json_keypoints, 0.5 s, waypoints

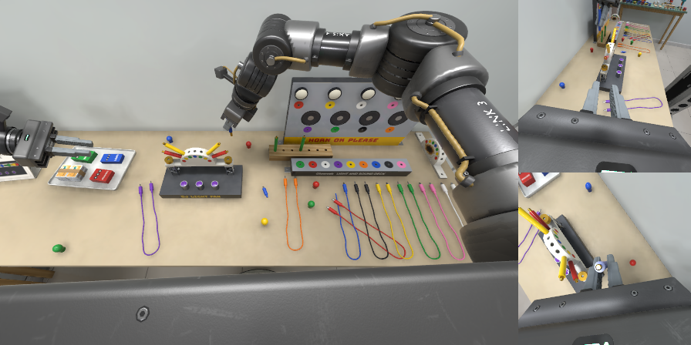R 590 70 185, 20 42 -88, 90 -43 0, 11. L 494 448 205, 14 -90 -41, -99 -10 -13, 20. Base. Camera 120 -2 640, 54 -2 -84, -4 -100 0
{"right": {"points": [565.8, 19.4, 291.0, 576.1, 76.6, 185.0, 603.9, 63.4, 185.0]}, "left": {"points": [477.3, 556.4, 254.3, 474.8, 446.5, 202.2, 514.1, 450.3, 207.6]}, "base": [0.0, 0.0, 0.000]}

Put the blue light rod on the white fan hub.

{"right": {"points": [564.9, 16.8, 291.4, 580.3, 71.6, 185.3, 598.3, 62.9, 185.3]}, "left": {"points": [478.5, 554.0, 254.7, 475.9, 444.1, 202.6, 515.2, 447.8, 208.0]}, "base": [17.0, 0.6, 0.080]}
